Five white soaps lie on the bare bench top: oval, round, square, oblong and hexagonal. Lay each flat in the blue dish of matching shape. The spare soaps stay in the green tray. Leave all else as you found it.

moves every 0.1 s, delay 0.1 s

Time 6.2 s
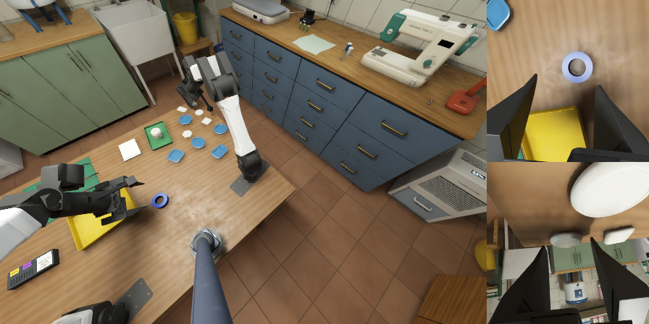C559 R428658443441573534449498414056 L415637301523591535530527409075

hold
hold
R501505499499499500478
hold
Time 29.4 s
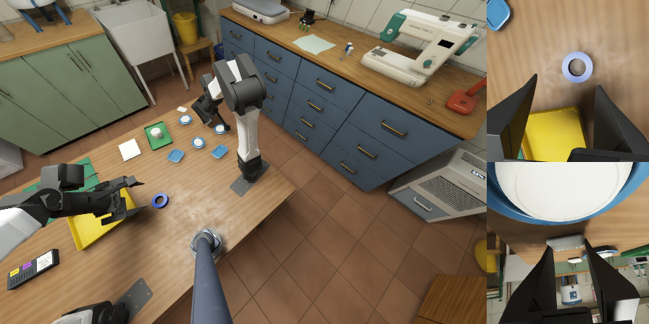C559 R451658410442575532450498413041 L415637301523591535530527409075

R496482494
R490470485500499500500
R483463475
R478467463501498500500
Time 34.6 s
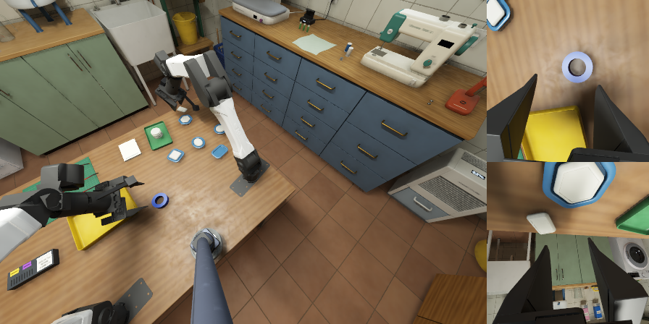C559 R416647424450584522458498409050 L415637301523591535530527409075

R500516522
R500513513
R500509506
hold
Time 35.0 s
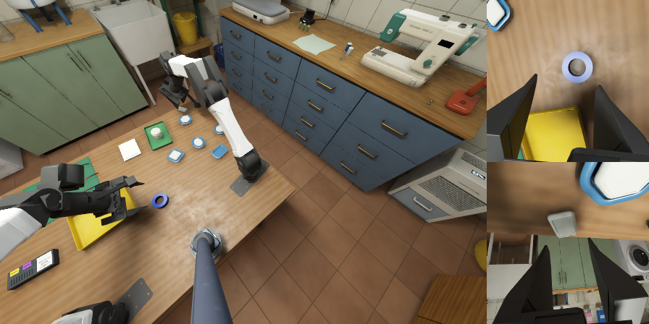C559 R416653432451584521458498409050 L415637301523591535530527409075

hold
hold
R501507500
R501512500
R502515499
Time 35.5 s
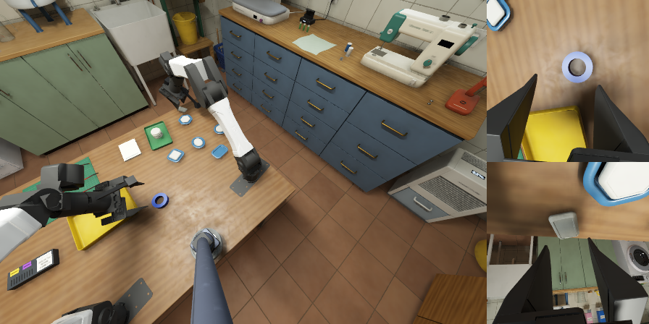C559 R415653432451584521458498409050 L415637301523591535530527409075

R502516499
R502514499
R501510500
R501507500
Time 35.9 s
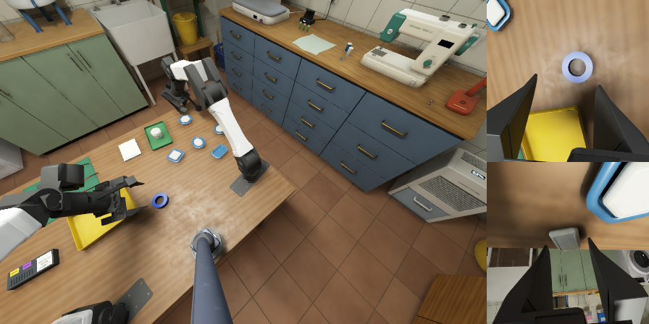C559 R416658432451585521458498409050 L415637301523591535530527409075

hold
R501505500
hold
hold
R501504500499500500478
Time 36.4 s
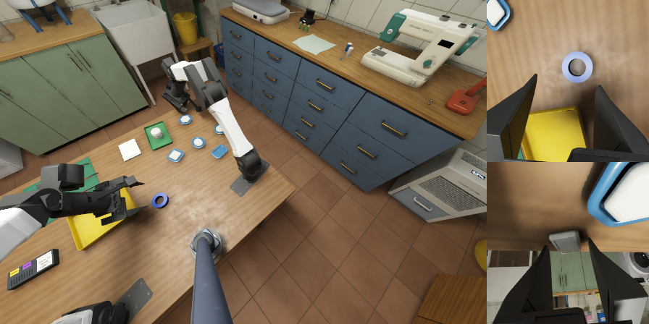C559 R416659432451585521458498409050 L415637301523591535530527409075

hold
hold
R501503501499500500494
hold
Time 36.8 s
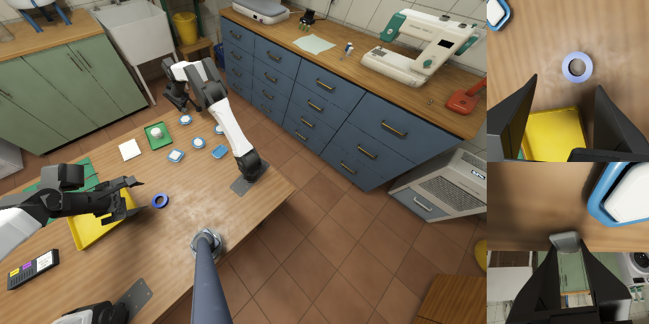C559 R416659432451585521458498409031 L415637301523591535530527409075

hold
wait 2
R501494499500499500500
R503483497500498500500
R511470490500495500500
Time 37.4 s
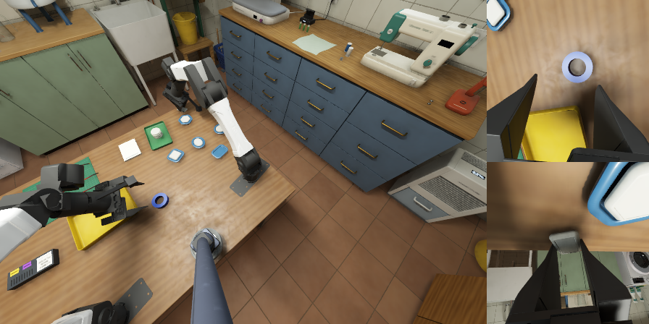C559 R416657431451585520459497409031 L415637301523591535530527409075

R516461480500490501500
R522459471501485502500
R527466466501482502500
R530476461501480501500
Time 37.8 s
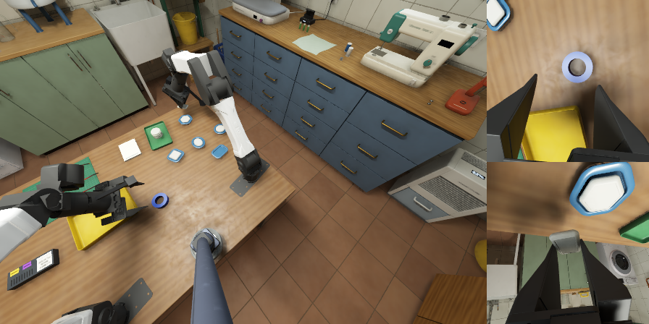C559 R423645423448585512473498404031 L415637301523591535530527409075

R530484460500480500500
R531489459500480500500
R532491459500481500500
R532493460500481501500
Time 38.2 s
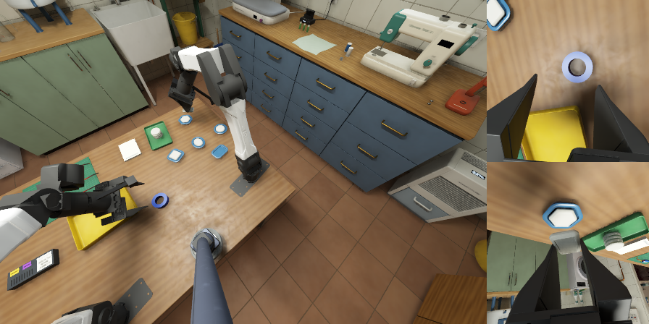C559 R435639407447585498500498400031 L415637301523591535530527409075

R531495460500480501500
R532497459500480501500
R532499459500481501500
R532501460500481501500
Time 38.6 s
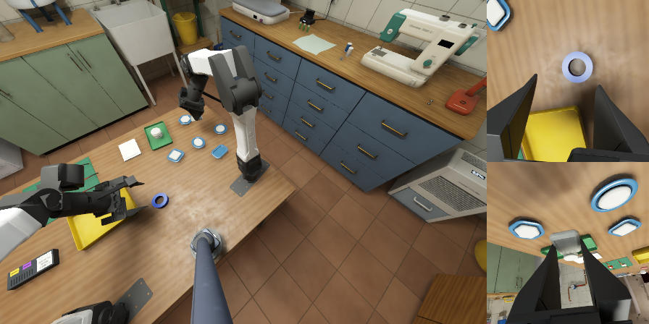C559 R447638391449584484527498404031 L415637301523591535530527409075

R531503460500481501500
R531506460500481501500
R531508460500480500500
R531511462501481500500
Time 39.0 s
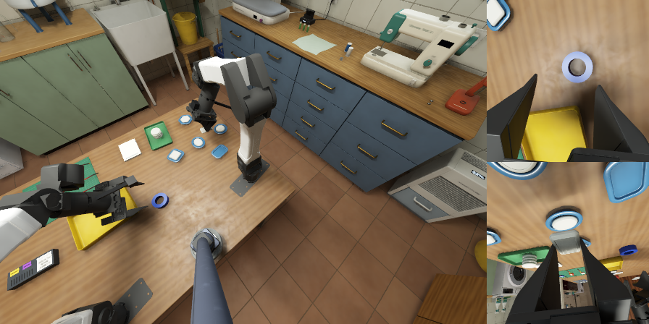C559 R460640376454584471552499414031 L415637301523591535530527409075

R530513464501482500500
R525516469501485500500
R519518477501488500500
R512517486501492500500
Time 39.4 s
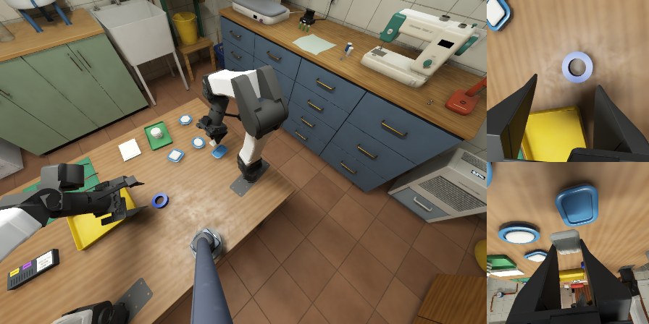C559 R470646362462585463570500429031 L415637301523591535530527409075

R506513493500496500500
R502507498
R501503499
hold
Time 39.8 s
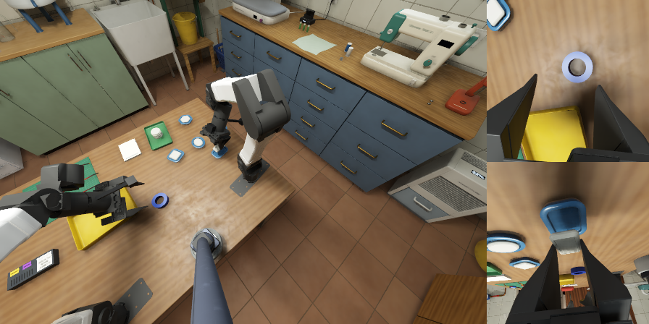C559 R472650359464585461574500432031 L415637301523591535530527409075

hold
R501505500500500499500
R500509498
R500512498
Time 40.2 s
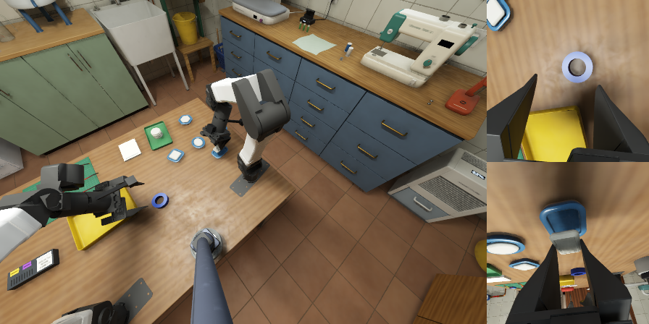C559 R472651359465585460574499432031 L415637301523591535530527409075

R500512499500500499500
R500510500
R501508499
R501506499
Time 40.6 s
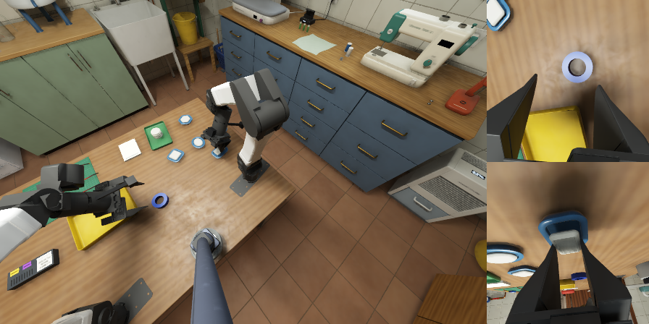C559 R472655359465585460574499432031 L415637301523591535530527409075

hold
R500502500
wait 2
R501502500499500499510
R500502500500500499506
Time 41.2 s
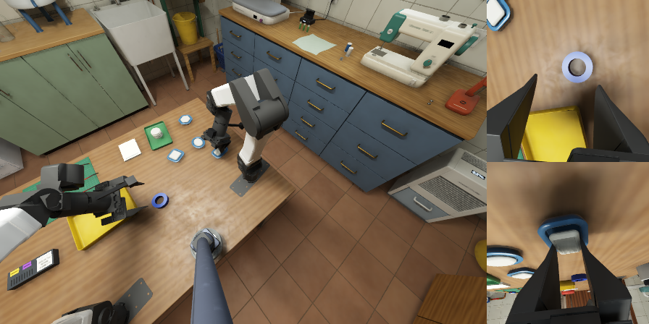C559 R472656359465585460574499432031 L415637301523591535530527409075

hold
hold
R501500500500500500500
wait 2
R500494500
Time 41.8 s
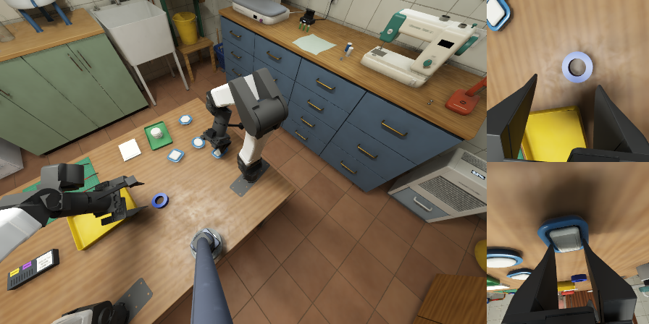C559 R472656359465585460574498432037 L415637301523591535530527409075

R500486500
R500475501
R500466501501500500538
R500460501
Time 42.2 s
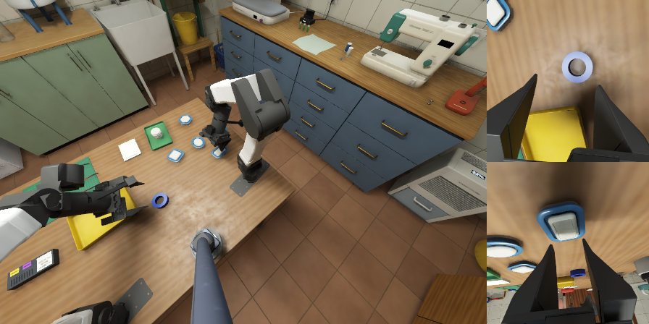C559 R472650358466585460574498432037 L415637301523591535530527409075

R501460500
R502465499
R501472499
R500481500
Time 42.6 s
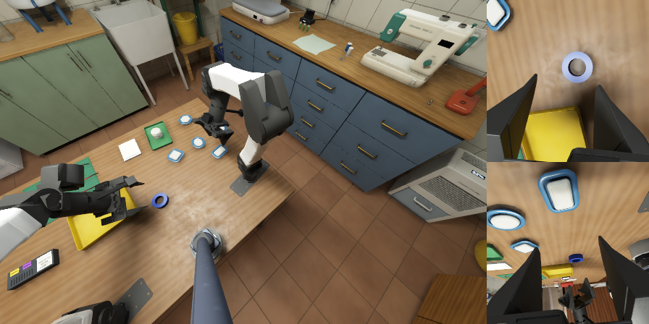C559 R472635358466585460574498432075 L415637301523591535530527409075

R500487502
hold
R500497501501500500500
hold
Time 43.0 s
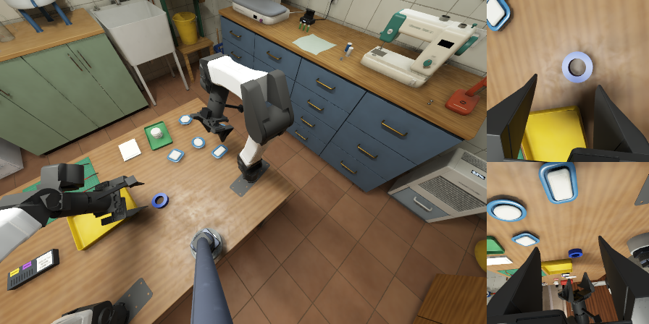C559 R472631359465585460574498432075 L415637301523591535530527409075

hold
hold
hold
hold
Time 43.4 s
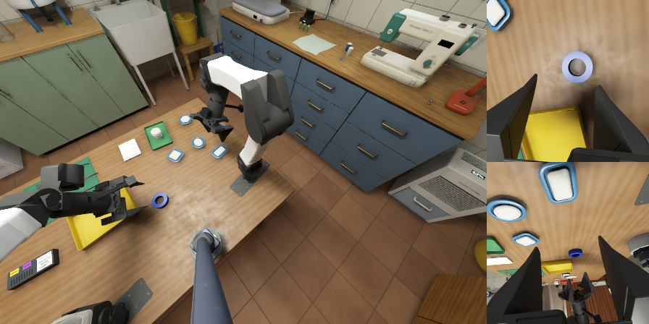C559 R472631359465585460574498432075 L415637301523591535530527409075

hold
hold
hold
hold
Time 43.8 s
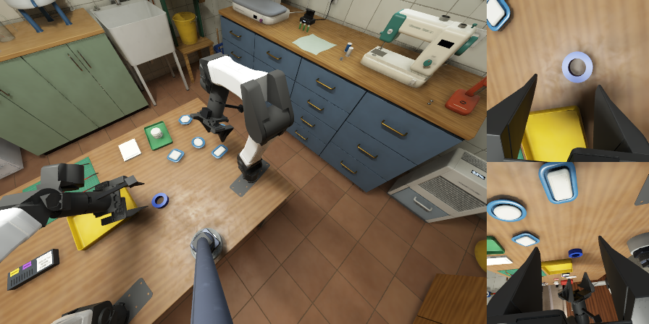C559 R472631359465585460574498432075 L415637301523591535530527409075

done
